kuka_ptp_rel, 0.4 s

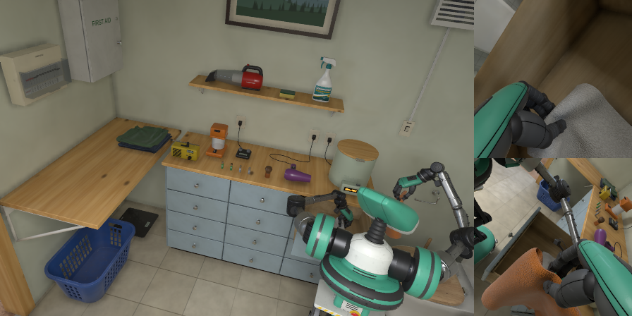R joints 116 37 -61 81 122 -103 -43, 495 -117 1100, 1 -5 -100, -20 98 -5, 3, tips 17 41 123, 21 60 126, 3 58 126, -13 52 121, -28 54 109. L joints 86 34 -79 76 92 -64 -56, 609 95 726, 13 17 -98, -1 99 17, 2, tips 24 -42 123, 20 -63 126, 4 -57 125, -12 -53 122, -28 -55 109. Torso joints 141. Base. Camera -1009 222 2011, 80 30 -52, 40 -91 10

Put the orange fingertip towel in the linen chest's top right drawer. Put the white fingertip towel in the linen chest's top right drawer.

R: GRIP(0.0)
L: PTP_REL {A1 -0.79, A2 -3.58, A3 -1.69, A4 -2.93, A5 -3.23, A6 1.34, A7 2.36}
L: GRIP(0.0)
